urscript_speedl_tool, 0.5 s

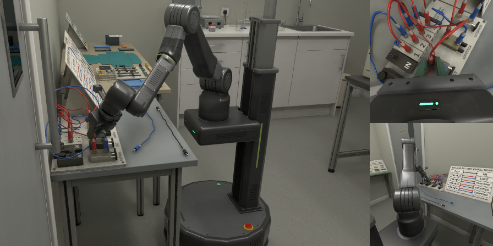R -300 521 1169, -49 77 40, 62 0 78, 23. Base. Camera 590, 1 38 93, 100 -4 0

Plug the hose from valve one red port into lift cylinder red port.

speedl(in_tool([0.037, 0.006, -0.185, 0.17, -0.19, -0.22]), a=5)
rq_move(201)
set_base([0.000, 0.000, 0.000])
